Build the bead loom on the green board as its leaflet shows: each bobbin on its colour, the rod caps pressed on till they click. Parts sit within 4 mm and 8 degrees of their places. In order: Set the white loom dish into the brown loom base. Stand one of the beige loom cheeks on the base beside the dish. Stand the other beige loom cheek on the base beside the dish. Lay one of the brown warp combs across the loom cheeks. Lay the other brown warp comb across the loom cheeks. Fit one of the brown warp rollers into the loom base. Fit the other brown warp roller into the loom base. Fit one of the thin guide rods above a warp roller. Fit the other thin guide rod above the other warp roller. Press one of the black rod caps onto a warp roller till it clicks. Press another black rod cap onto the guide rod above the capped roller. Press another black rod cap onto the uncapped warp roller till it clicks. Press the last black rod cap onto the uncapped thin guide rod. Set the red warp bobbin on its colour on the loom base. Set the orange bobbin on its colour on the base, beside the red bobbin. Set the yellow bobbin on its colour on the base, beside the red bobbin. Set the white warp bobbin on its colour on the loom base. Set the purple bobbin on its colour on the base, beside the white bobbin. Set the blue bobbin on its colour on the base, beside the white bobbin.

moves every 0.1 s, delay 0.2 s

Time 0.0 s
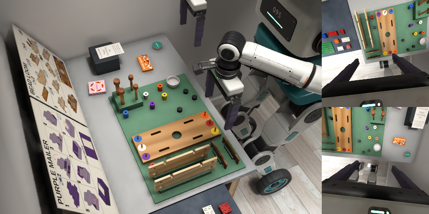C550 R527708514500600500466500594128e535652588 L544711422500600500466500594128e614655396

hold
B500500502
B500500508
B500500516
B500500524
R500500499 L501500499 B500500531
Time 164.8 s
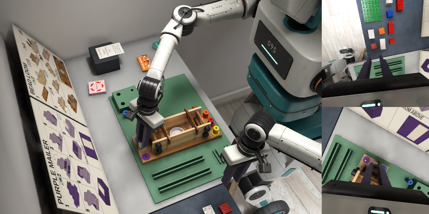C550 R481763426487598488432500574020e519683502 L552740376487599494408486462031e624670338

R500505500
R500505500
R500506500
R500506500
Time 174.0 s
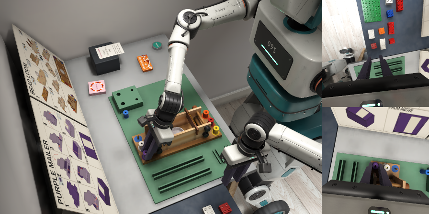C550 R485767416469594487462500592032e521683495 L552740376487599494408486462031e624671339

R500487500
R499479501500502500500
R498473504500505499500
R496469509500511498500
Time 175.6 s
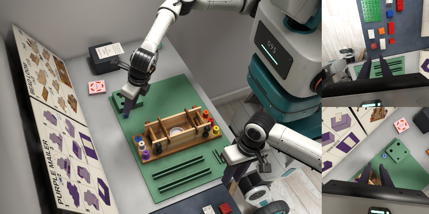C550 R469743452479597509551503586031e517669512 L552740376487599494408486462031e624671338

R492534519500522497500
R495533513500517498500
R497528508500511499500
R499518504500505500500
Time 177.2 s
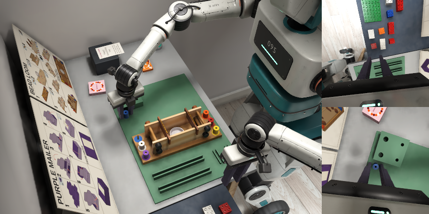C550 R463771465491599514585500553031e516686512 L552740376487599494408486462031e624671339

R500500500500500500478
hold
hold
hold
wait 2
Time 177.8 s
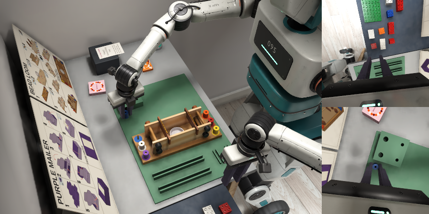C550 R464771465491599514585500553021e516686512 L552740376487599494408486462031e624671338

R500498500
R500489500
R500478499500499500500
R502474495500493500500
R505476489500485500500
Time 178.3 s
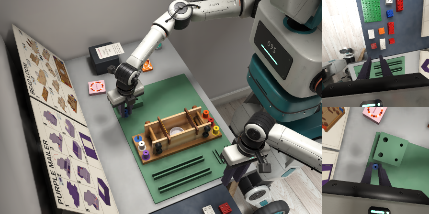C550 R463768465491599514585500553021e515685513 L552740376487599494408486462031e624671339

R507484484501479500500
R508493481501475500500
R509497480500473500500
R509498480500473500500
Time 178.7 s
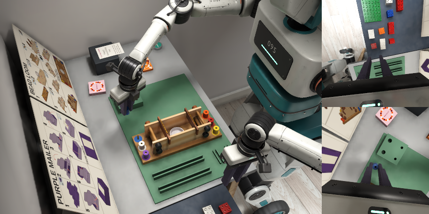C550 R466759460487598512569500573021e515679513 L552740376487599494408486462031e624671338

R508498480500474499500
R509498480500474499500
R509498480499474500500
R509497480499474500500
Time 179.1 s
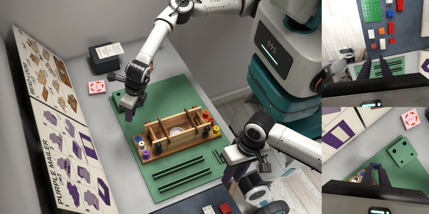C550 R470758451484599506534499594021e516678512 L552740376487599494408486462031e624671338

R509497480500473500500
R510498480500473500500
R509498481500475500500
R508499483500477500500
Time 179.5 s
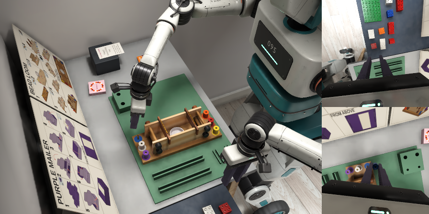C550 R474757442483599499494500600021e516678511 L552740376487599494408486462031e624671339

R506504488500483500500
R504509492500490500500
R502507496
R501503499500499500500
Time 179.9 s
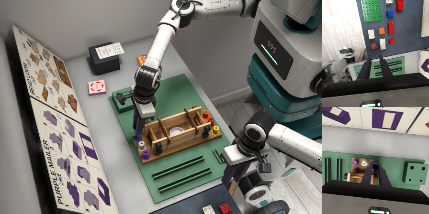C550 R477758436484599494464500593021e517679509 L552740376487599494408486462031e624671338

hold
hold
hold
R499502500
R499504500500499500500
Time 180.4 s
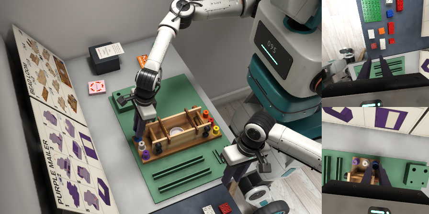C550 R477759435484599494462500593021e517681508 L552740376487599494408486462031e624671338

R500505500
R500505500
R500505500
R500505500
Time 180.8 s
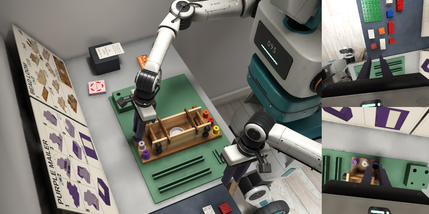C550 R477761435484599494461500592021e517681508 L552740376487599494408486462031e624671339

R500505500
R500505500
R500505500
R500506500
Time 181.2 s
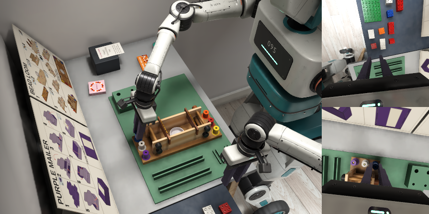C550 R477763435484599493461500592021e517682508 L552740376487599494408486462031e624671339

R500506500
R500505500
R500504500
R500504500
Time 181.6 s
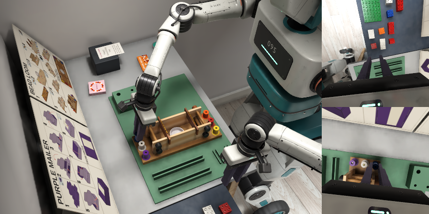C550 R477766435484599494461500592021e517684507 L552740376487599494408486462031e624671339

hold
R500501500
hold
hold
R500501500500500500510
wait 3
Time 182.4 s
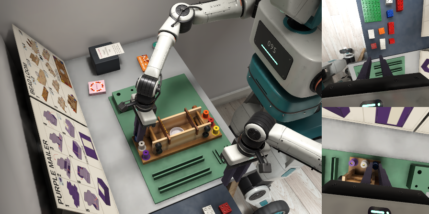C550 R477767435484599493461500592021e517685507 L552740376487599494408486462031e624671339

hold
hold
R500495500
R500487500
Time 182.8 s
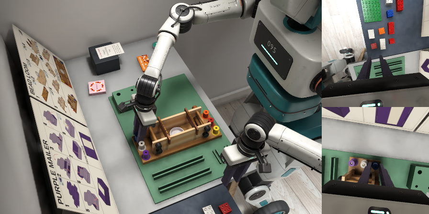C550 R477767435484599493461500592031e517685507 L552740376487599494408486462031e624671339

R500477500
R500470500e500482501
R500464507e500475510
R501459519500500501500e498472525
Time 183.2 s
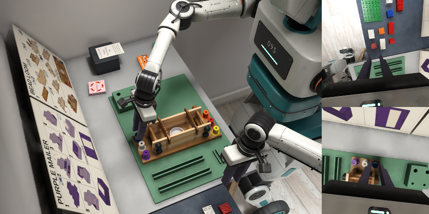C550 R477760435484598493461500592031e517682508 L552740376487599494408486462031e624671339

R502462533499500502500e496475541
R504473546e497481552
R504485547500500501500e499490549
R503491538e502493539
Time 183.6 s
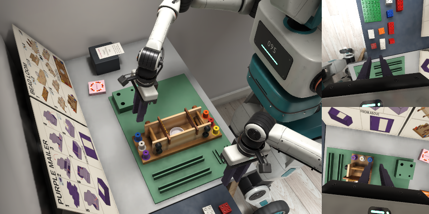C550 R478744446481598492461500592031e516671518 L552740376487599495408486462031e624670338

R502495523500500500500e502496524
R501498510
hold
hold
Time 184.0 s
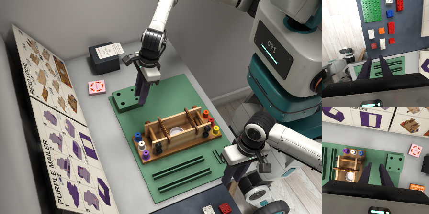C550 R479740460480598491461500592031e516667536 L552740376487599495408486462031e624670338

hold
hold
hold
hold
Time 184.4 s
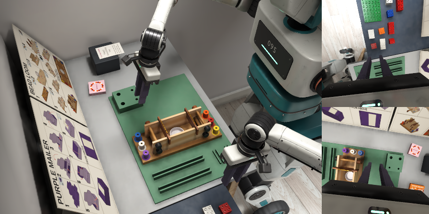C550 R479740460481598492461500592031e516667536 L552740376487599494408486462031e624670338

hold
hold
hold
hold
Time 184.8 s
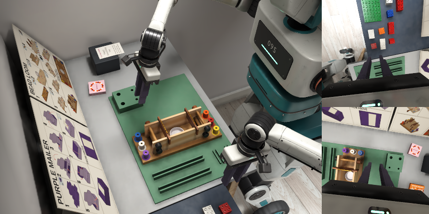C550 R479740460481598492461500592031e516667536 L552740376487599494408486462031e624670338

hold
hold
hold
hold
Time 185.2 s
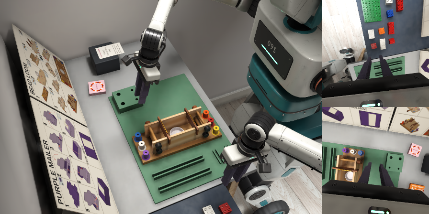C550 R479740460481598492461500592031e516667536 L552740376487599494408486462031e624670338

done
